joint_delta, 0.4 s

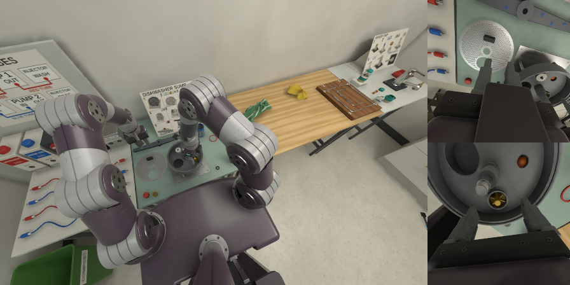R joints -26 24 36 104 1 16 152, 356 -43 975, 0 0 -100, 81 -59 0, 78. L joints 0 38 14 92 0 35 6, 490 189 1021, -1 0 -100, 10 -99 0, 27. Torso joints 830. Base. Camera 6 -23 1689, 47 -18 -86, -36 -93 0

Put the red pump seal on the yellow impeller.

R622514467459504563236500 L500501500499500501500500 B500500500
